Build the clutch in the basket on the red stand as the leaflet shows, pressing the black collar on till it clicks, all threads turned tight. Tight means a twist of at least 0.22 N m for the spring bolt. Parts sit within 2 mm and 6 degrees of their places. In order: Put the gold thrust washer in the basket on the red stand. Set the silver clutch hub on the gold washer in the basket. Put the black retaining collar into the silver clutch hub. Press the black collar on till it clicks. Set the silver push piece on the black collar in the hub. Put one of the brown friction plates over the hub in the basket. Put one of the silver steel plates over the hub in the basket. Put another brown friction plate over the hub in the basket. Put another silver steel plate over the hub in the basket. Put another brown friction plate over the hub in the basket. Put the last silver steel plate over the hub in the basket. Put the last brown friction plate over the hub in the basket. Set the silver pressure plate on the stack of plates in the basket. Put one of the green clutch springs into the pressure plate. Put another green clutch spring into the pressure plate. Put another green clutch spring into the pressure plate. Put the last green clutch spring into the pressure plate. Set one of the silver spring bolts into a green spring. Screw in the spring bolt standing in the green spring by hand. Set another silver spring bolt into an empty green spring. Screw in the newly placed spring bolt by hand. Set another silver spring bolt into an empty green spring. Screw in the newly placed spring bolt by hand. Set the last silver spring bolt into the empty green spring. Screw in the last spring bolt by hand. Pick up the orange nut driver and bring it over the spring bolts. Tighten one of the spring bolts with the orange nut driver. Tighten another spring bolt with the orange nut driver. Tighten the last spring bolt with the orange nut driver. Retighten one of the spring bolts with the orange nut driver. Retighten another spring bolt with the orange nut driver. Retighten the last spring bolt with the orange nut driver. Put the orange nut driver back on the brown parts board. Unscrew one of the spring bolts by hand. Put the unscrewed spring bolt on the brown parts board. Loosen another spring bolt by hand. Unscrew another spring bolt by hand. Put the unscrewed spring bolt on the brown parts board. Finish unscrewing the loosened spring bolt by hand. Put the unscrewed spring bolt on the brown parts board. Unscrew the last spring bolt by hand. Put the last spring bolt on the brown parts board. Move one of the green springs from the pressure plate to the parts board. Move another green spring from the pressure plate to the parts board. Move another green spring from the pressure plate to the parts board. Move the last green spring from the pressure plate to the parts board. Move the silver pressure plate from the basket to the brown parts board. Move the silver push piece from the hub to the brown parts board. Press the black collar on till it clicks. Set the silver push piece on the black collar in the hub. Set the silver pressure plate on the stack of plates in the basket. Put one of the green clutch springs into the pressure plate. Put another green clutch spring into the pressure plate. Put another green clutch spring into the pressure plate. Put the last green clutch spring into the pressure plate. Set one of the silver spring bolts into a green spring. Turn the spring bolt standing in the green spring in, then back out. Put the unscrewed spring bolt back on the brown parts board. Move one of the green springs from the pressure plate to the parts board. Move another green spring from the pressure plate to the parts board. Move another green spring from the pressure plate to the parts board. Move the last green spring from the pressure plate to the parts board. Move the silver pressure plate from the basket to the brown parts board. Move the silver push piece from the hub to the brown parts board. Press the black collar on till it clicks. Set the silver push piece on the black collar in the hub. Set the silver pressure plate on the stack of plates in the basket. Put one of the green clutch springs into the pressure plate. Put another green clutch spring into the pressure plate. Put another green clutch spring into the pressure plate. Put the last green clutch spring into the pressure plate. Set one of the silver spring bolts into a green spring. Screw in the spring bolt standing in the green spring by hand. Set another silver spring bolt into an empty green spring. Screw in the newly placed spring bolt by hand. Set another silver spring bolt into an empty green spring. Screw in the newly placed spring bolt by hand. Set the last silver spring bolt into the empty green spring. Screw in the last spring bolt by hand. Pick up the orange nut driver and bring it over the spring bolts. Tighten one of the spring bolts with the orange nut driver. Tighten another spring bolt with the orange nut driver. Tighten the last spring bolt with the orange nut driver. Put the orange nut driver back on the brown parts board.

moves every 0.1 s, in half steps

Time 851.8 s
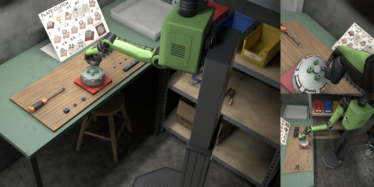C543 R450833665500600500414500551000t515536606i519553609m506544570r490541562e540786626

Rt504497500i499505500
Rt504496500i500506500
Rt499498500i502504500
Rt494499500i506501500
Rt491501500i508497500
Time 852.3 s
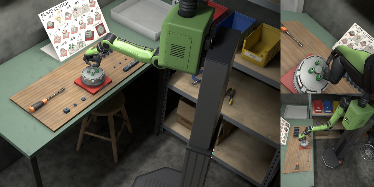C543 R450833664500600500414500551004t516533606i521559609m506544570r490541562e540786626

Rt491502500
Rt497504500i502495499
Rt502507499i497493498
Rt506509498i495491497
Rt507506498
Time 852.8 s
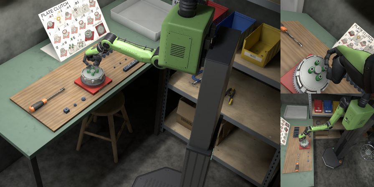C543 R450833664500600500414500551000t510538607i525553608m506544570r490541562e540786626

hold
hold
Rt506506496i496493495
Rt506506496
Rt506507496
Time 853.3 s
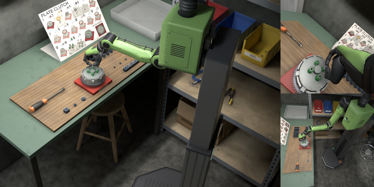C543 R450833664500600500414500551000t514535607i521554609m506544570r490541562e540786626

Ri499493496
Rt505508496
hold
Rt503500499i499501499
Rt503499499i499503499
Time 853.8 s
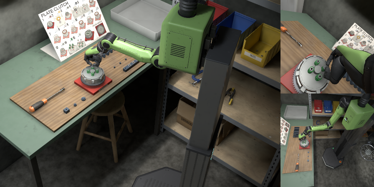C543 R450833664500600500414500551000t517535607i519555609m506544570r490541562e540786626

Rt502497499i499505499
Rt499497499i501504500
Rt494499500i504502500
Rt491501500i507498500
Rt491502500i508497500
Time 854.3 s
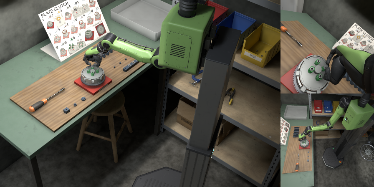C543 R450833664500600500414500551003t513533606i523559608m506544570r490541562e540786626

Rt495503500i504496500
Rt500505499i499494498
Rt505508498i495491497
Rt507508498i495491497
Rt506505498i496493497
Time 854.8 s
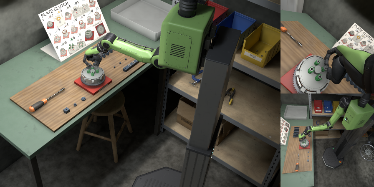C543 R450833664500600500414500551000t510537606i525553609m506544570r490541562e540786626

Rt506505498
Rt507505497
Ri496494495
Rt508506496
Ri496494495
